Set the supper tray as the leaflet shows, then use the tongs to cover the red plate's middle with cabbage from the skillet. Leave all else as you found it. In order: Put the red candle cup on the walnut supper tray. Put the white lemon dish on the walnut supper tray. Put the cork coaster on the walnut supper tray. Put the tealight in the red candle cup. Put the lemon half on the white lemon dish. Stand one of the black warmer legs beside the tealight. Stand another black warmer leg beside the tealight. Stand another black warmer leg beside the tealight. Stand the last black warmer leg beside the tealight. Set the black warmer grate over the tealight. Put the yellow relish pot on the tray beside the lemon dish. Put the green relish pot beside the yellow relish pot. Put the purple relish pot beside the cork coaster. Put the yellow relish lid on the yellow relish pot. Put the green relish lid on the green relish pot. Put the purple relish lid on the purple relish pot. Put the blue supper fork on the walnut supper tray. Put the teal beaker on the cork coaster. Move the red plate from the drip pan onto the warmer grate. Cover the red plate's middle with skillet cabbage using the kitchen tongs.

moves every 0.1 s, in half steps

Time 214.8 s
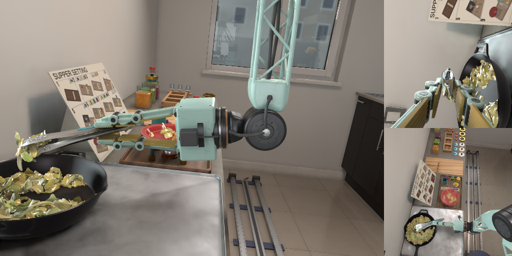C516 R457552408402515510515599506025e542421395

hold
hold
hold
hold
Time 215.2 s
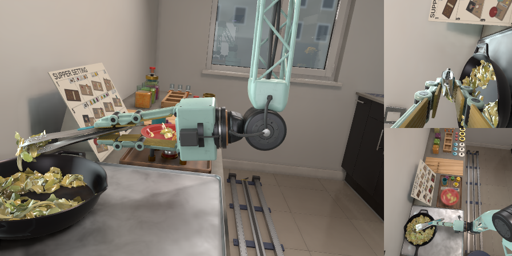C516 R457552408402515510515599506025e542421395

hold
hold
hold
hold
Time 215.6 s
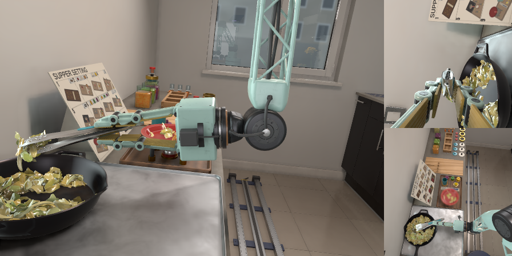C516 R457552408402515510515599506025e542421395

hold
hold
hold
hold
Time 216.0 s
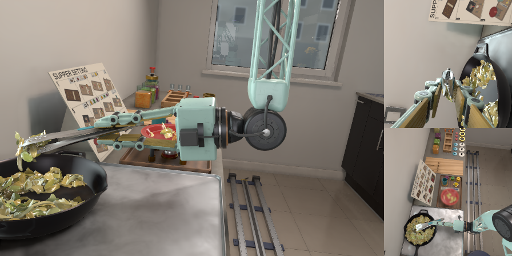C516 R457552408402515510515599506025e542421395

hold
hold
hold
hold
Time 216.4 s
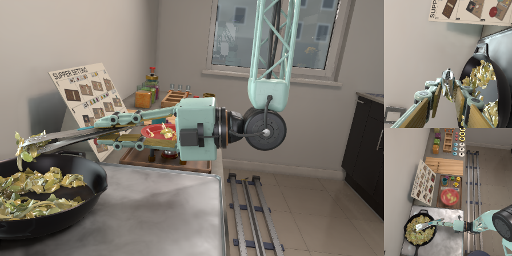C516 R457552408402515510515599506025e542421395

hold
hold
hold
hold
